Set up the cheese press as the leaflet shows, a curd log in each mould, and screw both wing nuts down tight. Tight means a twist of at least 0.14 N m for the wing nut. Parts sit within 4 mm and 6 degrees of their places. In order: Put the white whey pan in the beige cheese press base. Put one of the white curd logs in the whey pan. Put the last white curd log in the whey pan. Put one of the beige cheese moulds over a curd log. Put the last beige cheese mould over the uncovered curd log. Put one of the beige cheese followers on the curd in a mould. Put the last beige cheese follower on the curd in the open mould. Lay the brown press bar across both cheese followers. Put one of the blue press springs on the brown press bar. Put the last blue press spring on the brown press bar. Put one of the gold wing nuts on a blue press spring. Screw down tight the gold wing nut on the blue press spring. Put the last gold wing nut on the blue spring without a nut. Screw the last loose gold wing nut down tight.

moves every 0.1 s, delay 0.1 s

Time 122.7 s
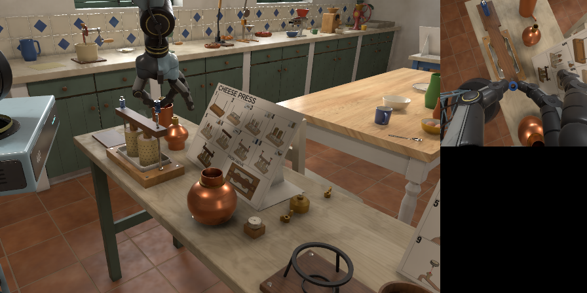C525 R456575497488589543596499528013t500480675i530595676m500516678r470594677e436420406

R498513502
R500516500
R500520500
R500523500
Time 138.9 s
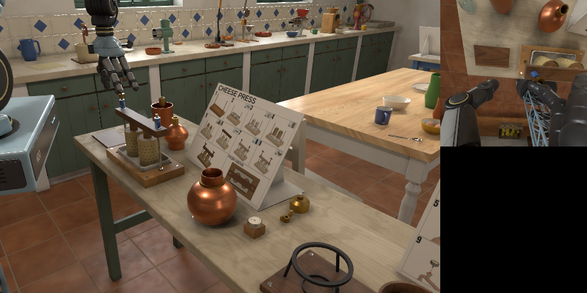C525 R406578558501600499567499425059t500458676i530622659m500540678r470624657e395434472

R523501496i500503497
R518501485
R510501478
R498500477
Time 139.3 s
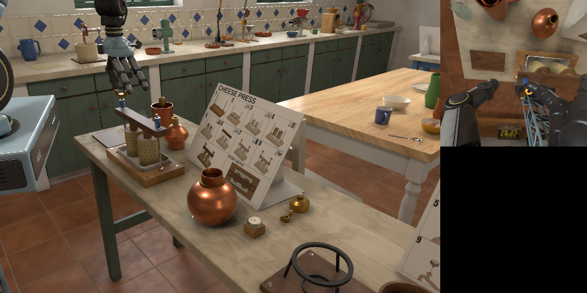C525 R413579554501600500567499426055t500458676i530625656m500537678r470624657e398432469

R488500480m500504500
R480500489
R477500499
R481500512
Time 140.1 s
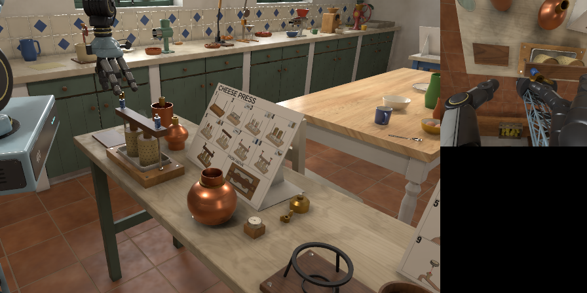C525 R404579557501600500567499425060t500458676i530625656m500541678r470624657e394433471

R524501504m500497500
R522500493
R516501484m500501501
R507501478m500503501
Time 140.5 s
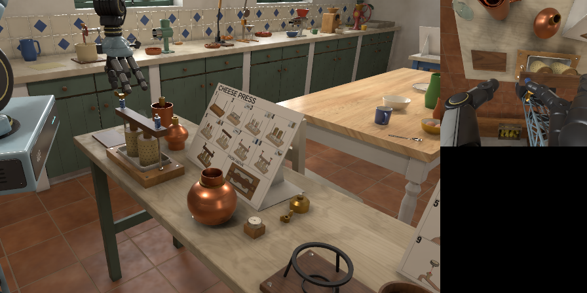C525 R412579555501600500567499426054t500458676i530625656m500535677r470624657e397433471

R496501477m500505501
R485500483m500505501
R478500491
R477500502m500502501
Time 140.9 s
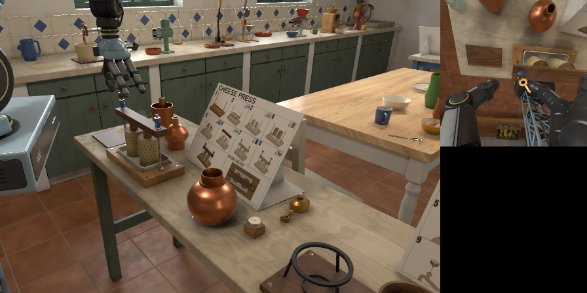C525 R408579548501600500567500426061t500458676i530625656m500542679r470624657e395430466

R482500513m500499500e496505507
R491500520m500497500
R501500522m500495499
R511500519m500494499
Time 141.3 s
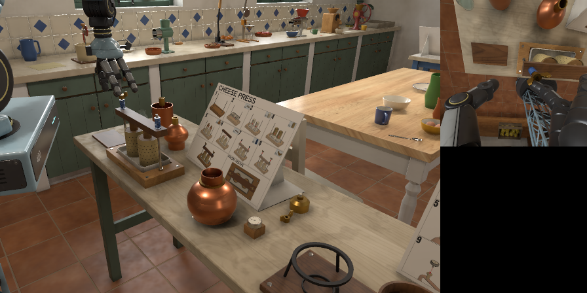C525 R403579555501600499566499425062t500458676i530625656m500543679r470624657e394433470

R521501514m500494499
R524501501
R522500491
R515501482
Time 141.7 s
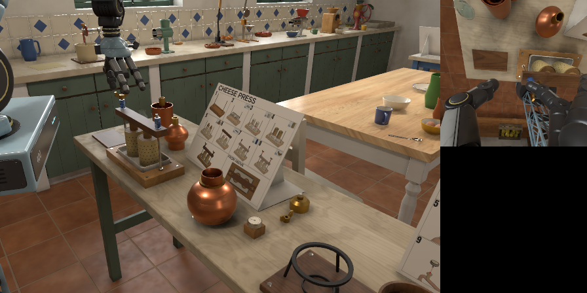C525 R411579557501600500567499425053t500458676i530625656m500534677r470624657e397434472

R505501477m500504501
R493501478m500505501
R484500484m500506501
R478500494
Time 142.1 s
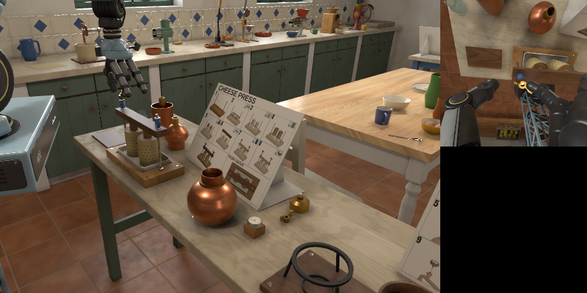C525 R410580549501600500567500426059t500458676i530625656m500540678r470624657e397431467

R477500505m500502500
R484500515
R493500521m500497499
R504501521m500495499
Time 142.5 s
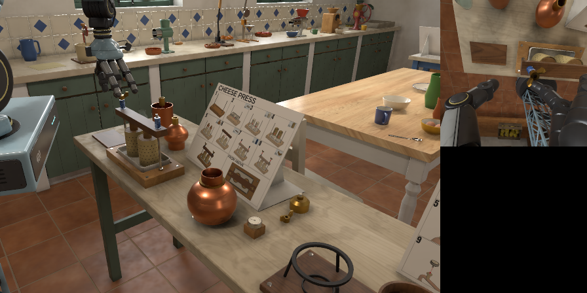C525 R403580553501600500567499426064t500458676i530625656m500545679r470624657e393432470

R513500519m500493499
R522501511
R524501499m500496500
R520500488
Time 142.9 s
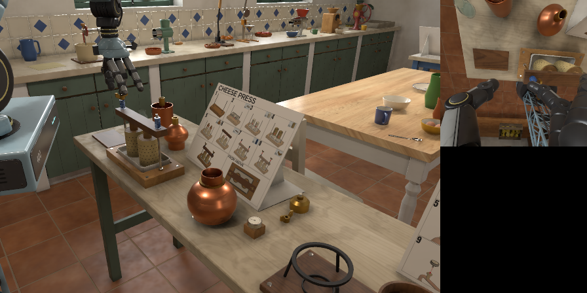C525 R409580558501600499567499425055t500458676i530625656m500536677r470624657e396435473

R514500480m500502501
R503501477m500505501
R492501478m500506501
R485500486m500505501
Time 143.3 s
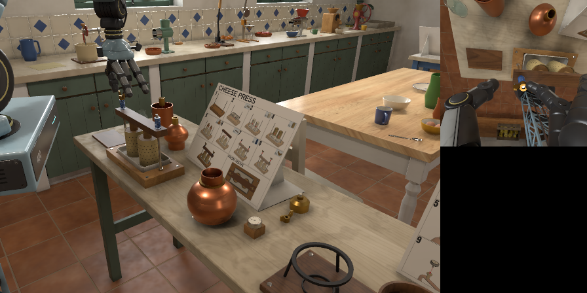C525 R412580550501600500567500426057t500458676i530625656m500538678r470624657e397431468

R483500493m500503500
R485500501m500501500
R488500506
R491500507m500494499
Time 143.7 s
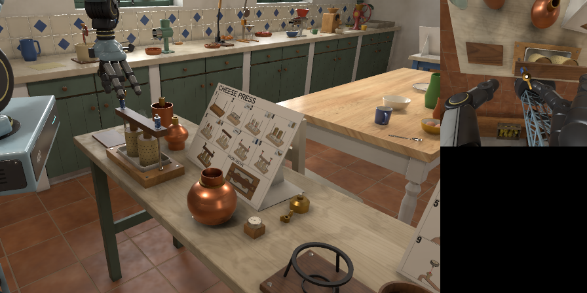C525 R406580549501600500567499426068t500458676i530625656m500549679r470624657e394431467

R493500507m500489499
R495500505m500485499
R496500504m500481498
R497500504m500477498
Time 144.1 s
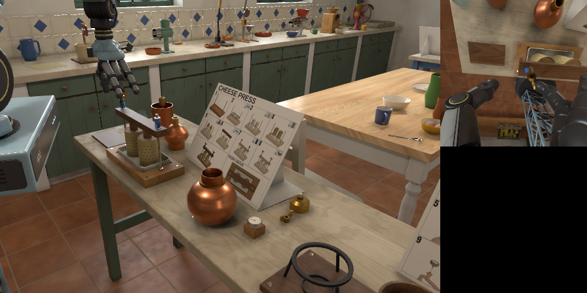C525 R405580550501600500567499426072t500458676i530625656m500554679r470624657e394431468

Rm500475497
Rm500472497
Rm500469496
Rm500468495
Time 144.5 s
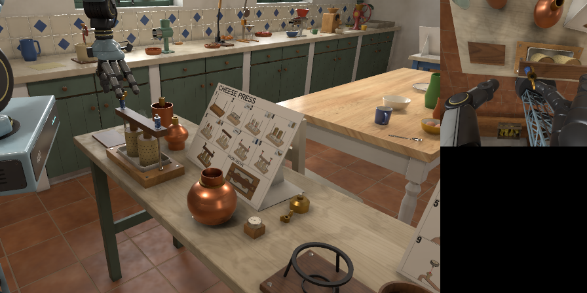C525 R405580550501600499567499426071t500458676i530625656m500552679r470624657e394431468

Rm500466494
Rm500466493
Rm500465493
Rm500464492
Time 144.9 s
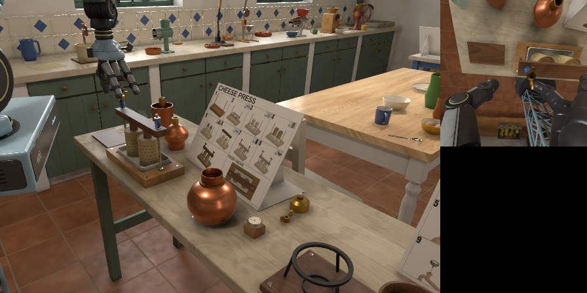C525 R405580550501600499567499425067t500458676i530625656m500549679r470624657e394431468

Rm500462491
Rm500461491
Rm500460490
Rm500459489
Rm500459489
Rm500458488
Rm500457488
Rm500456487
Rm500455486
Rm500455486
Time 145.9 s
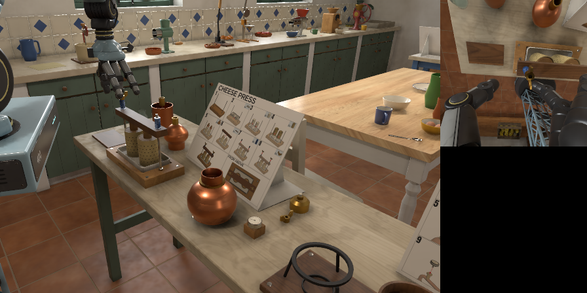C525 R406581549501600499566498425064t500458676i530625656m500545679r470624657e394431468

R497499504t500503500m500486497
R503498498t500505500m500496499
R507492494m500499500
R509482493t500505500m500501500
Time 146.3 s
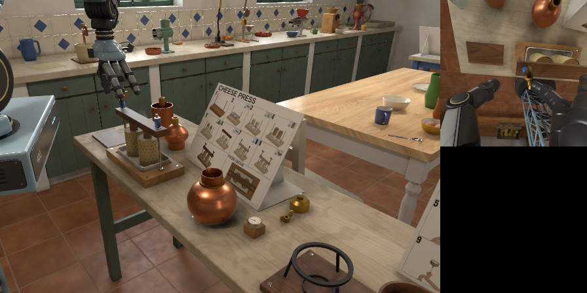C525 R407580548501600500567499426058t500461676i530625656m500543678r470624657e395430466

R509475494t500505500
R510474494t500502500i500499501m500497500
R516478489t500508498i500495504m500484497r500496503
R528485478499499500500t500502500i500500501m500497500r500501500
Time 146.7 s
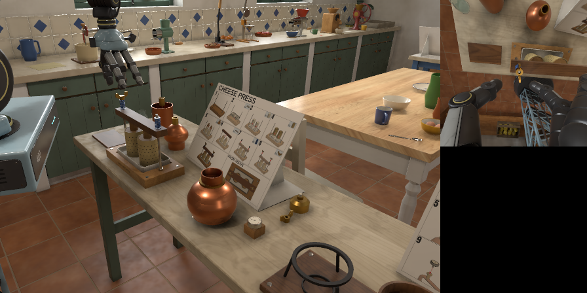C525 R412569545501600500567499426051t500466676i530624658m500539678r470624657e396425458

R538493470500498501500m500498500
R543501467500498501500m500500501
R543507466500498500500m500496500
R542510466
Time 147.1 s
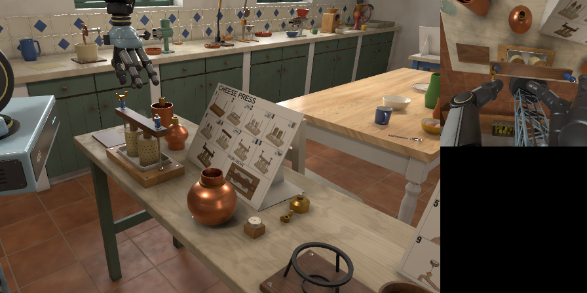C525 R427569534500600500569500427046t500467676i530624657m500536678r470625656e400423452

R543510466499498500500m500496500
R544510465499498500500t500507498i500498502m500491498r500497502
R544510465t500501500i500501500m500500501r500499500
R543510465500499499500t500501500m500499500
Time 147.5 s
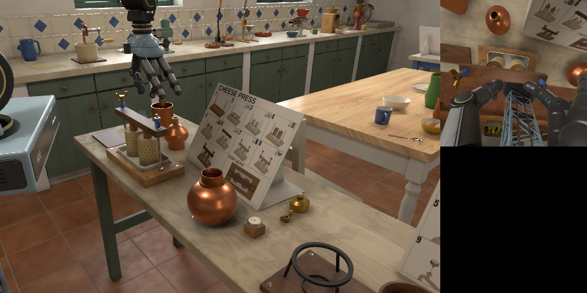C525 R446573519500600500571500429037t500469675i530624658m500529677r470623658e407422448

R543510466500498500500t500497501m500502501
R543510466500498500500r500501500
R543510466
R542510466500499499500
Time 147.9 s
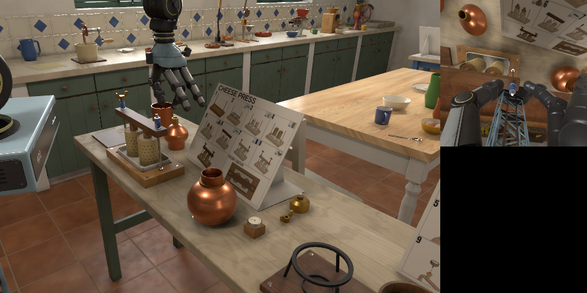C525 R467578503500600500573500431040t500467676i530623658m500531678r470625656e418423444

R543510466500498499500
R543510466499498500500
R543510466499498500500e528507491
R543510466
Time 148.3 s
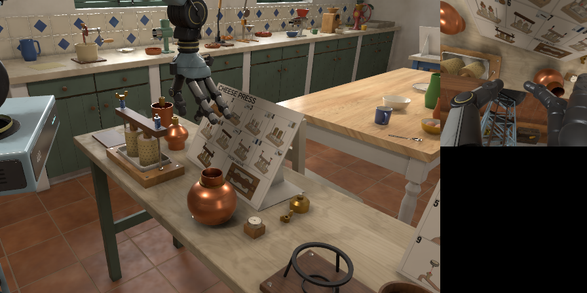C525 R485582489500600500575500434040t500467676i530623658m500531678r470624657e429425441

R543511466500499499500
R543511466500498499500
R543510466
R543510466500499500500
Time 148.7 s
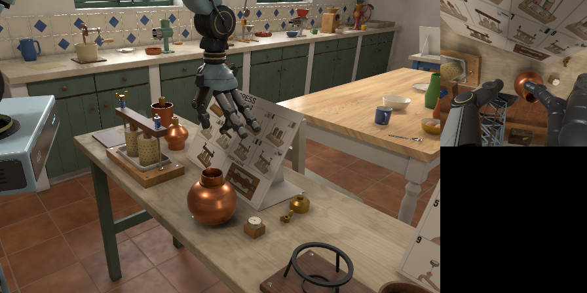C525 R504587475500600500576499435040t500467676i530623658m500531678r470624657e441429437

R543510466500498500500
R543510466
R543510466500499499500
R543510466501498499500
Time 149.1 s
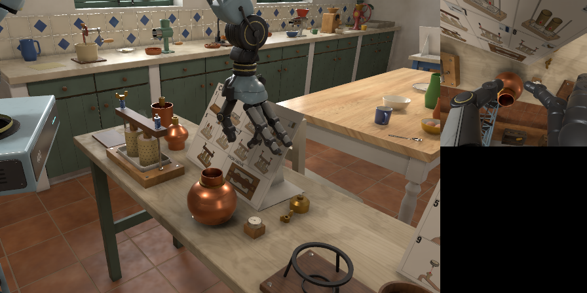C525 R522591461500600500578500437040t500467676i530623658m500531678r470624657e453435432

R542513467
R542517467500499500500
R538524470500499500500
R533533474500498499500
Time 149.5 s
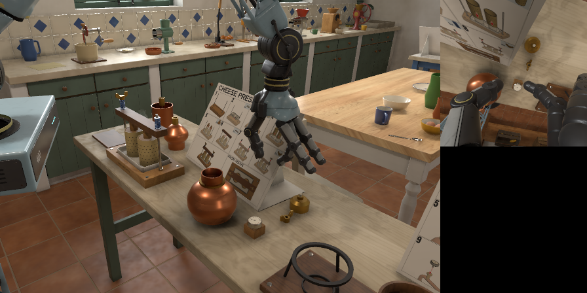C525 R540599447499600500579501439040t500467676i530623658m500531678r470624657e467443426

R525541479
R517547487500498499500
R509544493
R503534498
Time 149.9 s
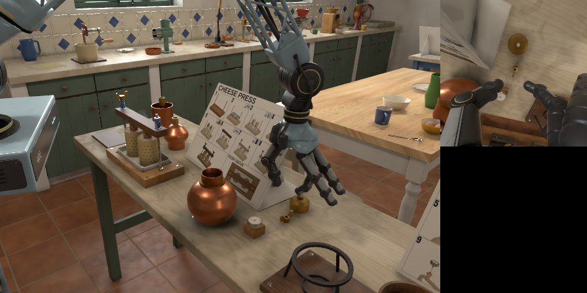C525 R549617441499600500581501441040t500467676i530623658m500531678r470624657e480457424

R499521500
R498510501500499499500
hold
R500499500
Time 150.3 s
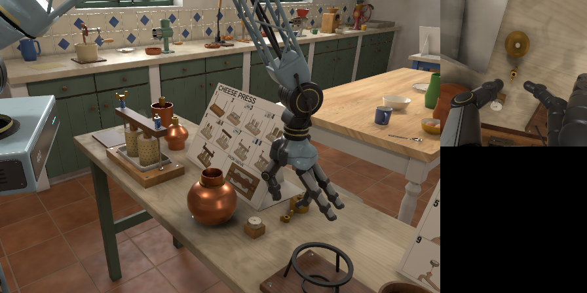C525 R549623441500600500582500442040t500467676i530623658m500531678r470624657e483460425

hold
hold
hold
R500508500500502500500t500503500m500497500
R500517500500503500500t500505500m500496500
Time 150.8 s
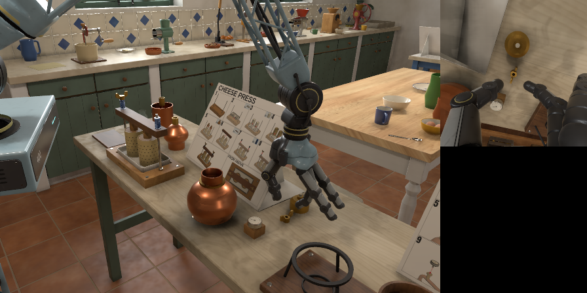C525 R549623441500600500581500442040t500467676i530623658m500531678r470624657e483461425

R500526501m500496500
R500527500t500505500m500496500
R500522500t500505500m500496500
R500515500t500505500m500496500
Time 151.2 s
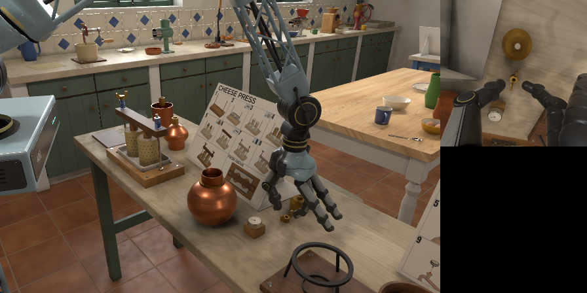C525 R549633441500600500580500440030t500473676i530623658m500526678r470624657e488468427

R500508500t500505500m500496500
R500504500t500505500m500496500
Rt500505500m500496500
Rt500505500m500496500
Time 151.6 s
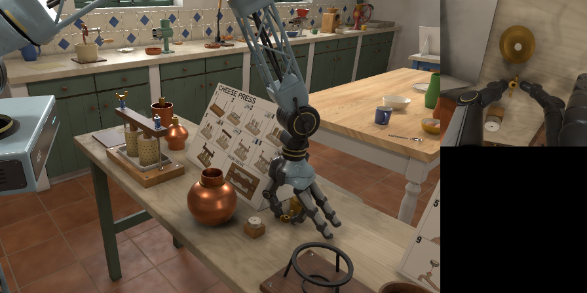C525 R549636441500600500580500440020t500478676i530623658m500522678r470624657e489470427

Rt500505500m500496500
Rt500505500m500496500
R500499500t500502499m500498499
R500490499t500504498i500499501m500493497r500498502
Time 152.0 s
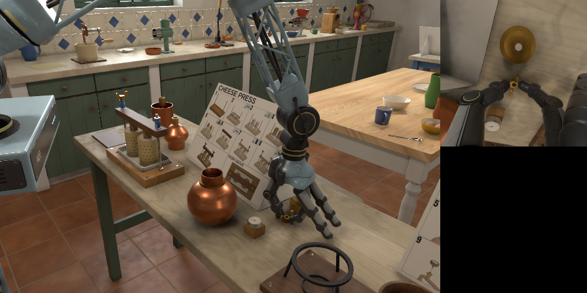C525 R549636441500600500580500440015t500481676i530623658m500519678r470624657e489469427

R500478500t500506497i500495504m500489496r500494505
R499462500t500507497i500491507m500488496r500491508e484474495
R498452501i500491507r500492507e478468494
R493448504i500492506r500492506e473464496
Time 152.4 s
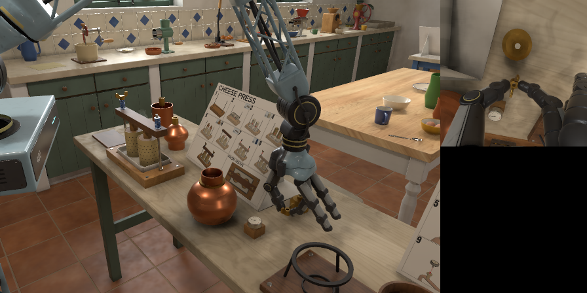C525 R549625441501600500580500440013t500482675i530617664m500518678r470618663e482459425

R486448509i500492505r500492506e469464499
R478453514i500492505e467465503
R469459518499499501500i500492505r500498501e465468505
R462468522499498501500i500492505e466471507
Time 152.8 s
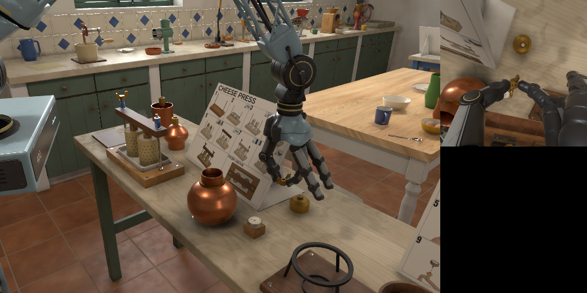C525 R541604445501600500580499440013t500482675i530607670m500518678r470609670e468444426

R458475526500498501500i500493504e467475509
R455481527500498501500r500497502
R454484527500498501500i500497501r500495503
R454484527500497501500
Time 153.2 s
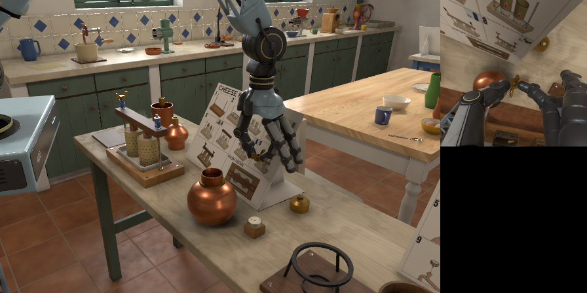C525 R523594456501600500582499442013t500482675i530600674m500518678r470607671e453434429

R455484527i500497501r500498501
R455484527500498501500i500496501r500498501
R454484528500497501500
R454484528
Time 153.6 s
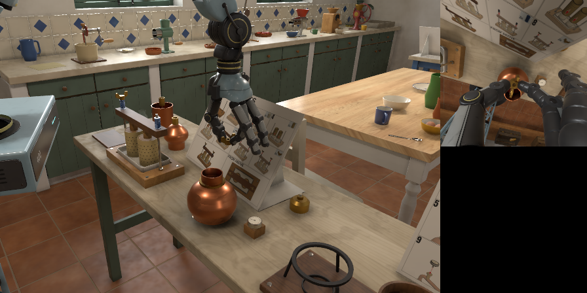C525 R503587467501600500584500445013t500482675i530595676m500518678r470603673e439427432

R454484527500498500500
R454485527500497500500r500498501
R454484527500497501500
R455484527500498501500
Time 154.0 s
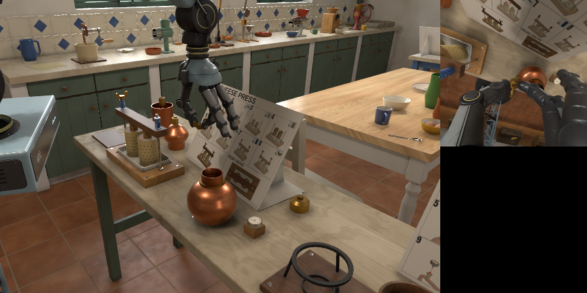C525 R483581478501600500586499448013t500482675i530594676m500518678r470601674e425421433

R455485527500498501500
R455488527500498501500
R458492525500498501500
R468500519500498501500
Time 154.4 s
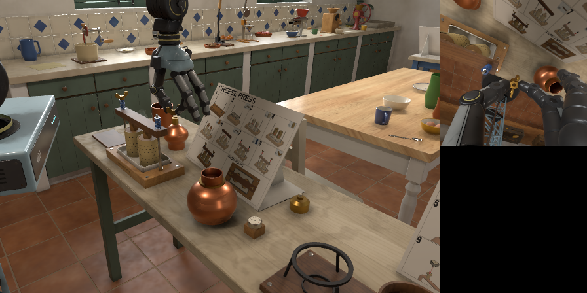C525 R464575490501600500587499451013t500482675i530594676m500518678r470601674e415418433

R480506512
R491506506
hold
hold
